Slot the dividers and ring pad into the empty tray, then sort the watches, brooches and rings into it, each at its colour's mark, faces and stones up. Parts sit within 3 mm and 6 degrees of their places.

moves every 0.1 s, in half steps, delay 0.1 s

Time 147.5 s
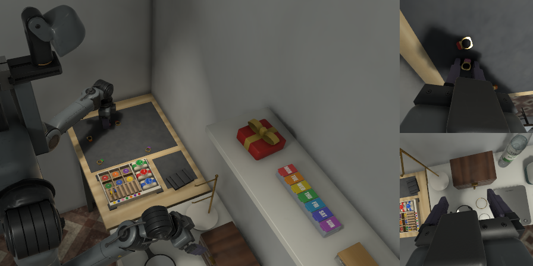C546 R522775403552581528547500412094e423783366 L422843577500600500506500400030e384778496

L513474500
L524474502500500500497
L528474504
L524478502
L513488500
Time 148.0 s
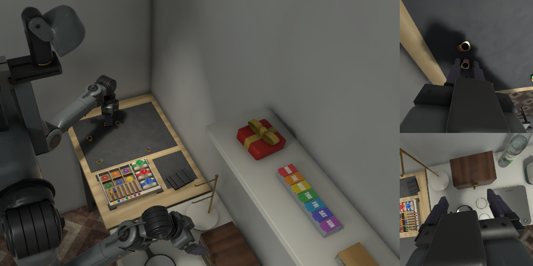C546 R522775403552581528547500412094e423783366 L427836577500600500506500400027e385778497

hold
hold
hold
hold
L500504500500490500500
L498510501500480500500
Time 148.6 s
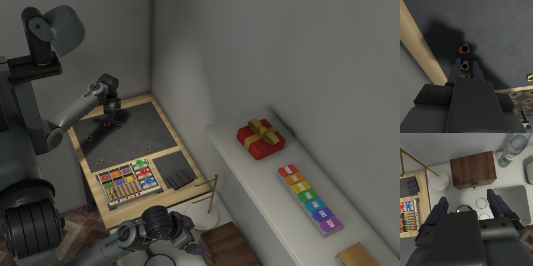C546 R522775403552581528547500412094e423783366 L428835578500600500507500400027e386777498

L497516502500478500500
L497520502500484500500
L498526501500490500500
L500528500
L500522500
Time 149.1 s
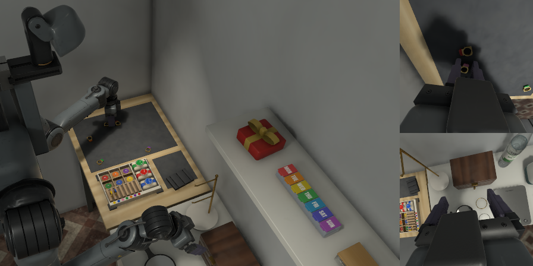C546 R522775403552581528547500412094e423783366 L428841578500600500522500402027e386777498

L500514500500500500485
hold
hold
hold
hold
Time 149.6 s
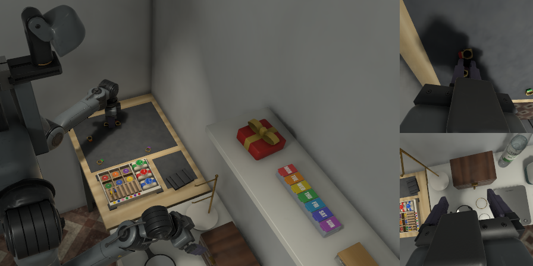C546 R522775403552581528547500412094e423783366 L428843578500600500522500402015e387777498

hold
L500498500
L500490500500500500496
L500478500
L502464499502500499500
L504454495506500498500
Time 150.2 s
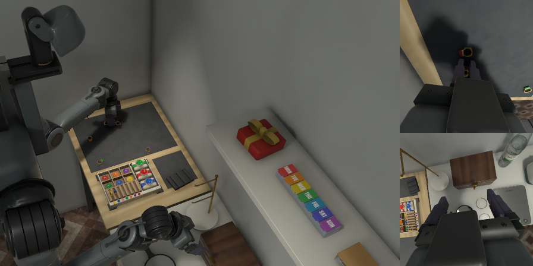C546 R522775403552581528547500412094e423783366 L428840578500600500522500402014e386777498

L509446476517498492500
L515446454525496486500
L522456423531494482500
L529466403534492479500
L532478390530492477500e412510403
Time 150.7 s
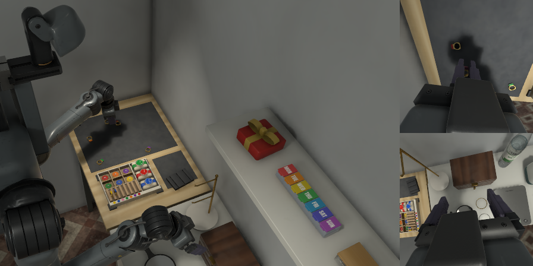C546 R522775403552581527547500412094e423783366 L433825563513596525528521406014e372783477

L534484386526494475500e409500423
L536488385521494474500e405490444
L535492383515496474500e408482461
L534494382513496470500e431480455
L535496381510496470500e451480439
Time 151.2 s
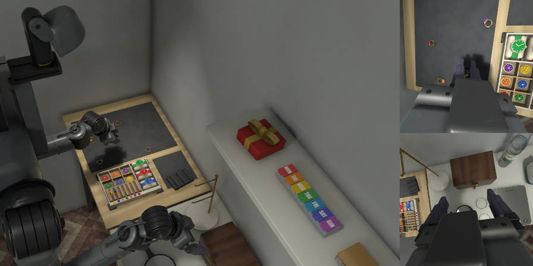C546 R522775403552581528547500412094e423783366 L441822534531585542538529412014e352781465

L537498379506498468500e462476426
L535498381503500468500
L535500383499502463500
L534502386497504460500
L533504398495504461500
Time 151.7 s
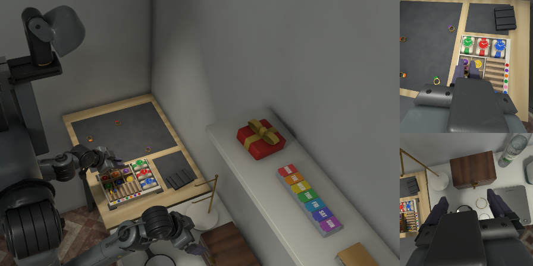C546 R522775403552581527547500412094e423783366 L451822502556570545547518414014e340774446

L528508414494506462500
L518516441493506468500
L509520466493504478500
L505512486496502488500
L503504498
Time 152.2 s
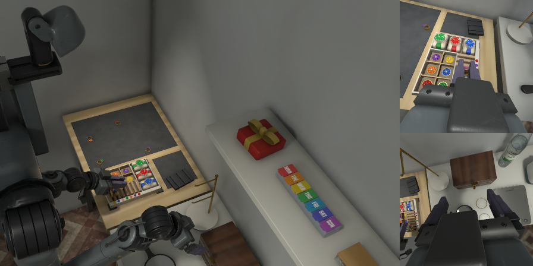C546 R522775403552581528547500412094e423783366 L456825484575553539547499412014e332769443

hold
hold
hold
hold
L497510500
L494520499
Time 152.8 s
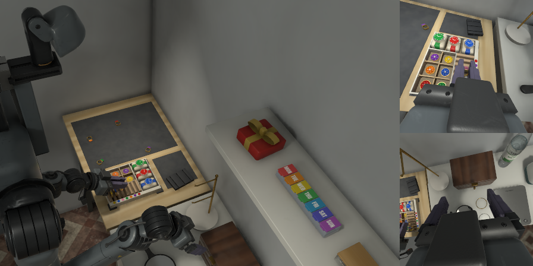C546 R522775403552581528547500412094e423783366 L456825484575553539547499412014e332769443

L496520498
L499514498
L500510500
L498508501
L497508500
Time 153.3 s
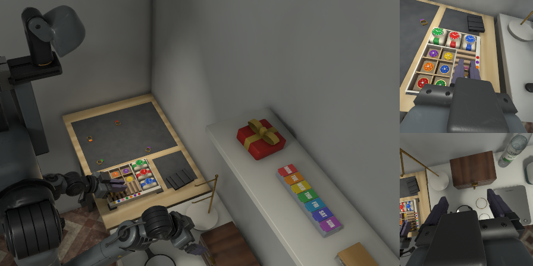C546 R522775403552581528547500412094e423783366 L456830484575553539547499412014e332770444

L496506498501500502500
L495504496498500507500
L488502494494500515500
L484500492490500520500
L483502490488500521500
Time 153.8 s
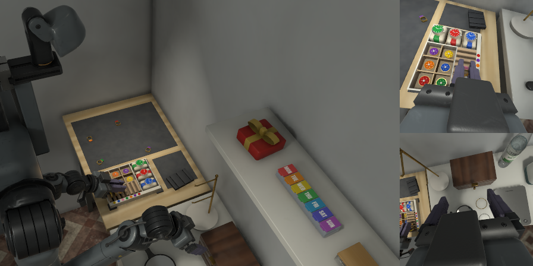C546 R522775403552581528547500412094e423783366 L454830483572559538547500412015e332769443

L484504492490500520500
L485506494490500520500
L492508496492500516500
L500508500493500510500
L503506500495500506500
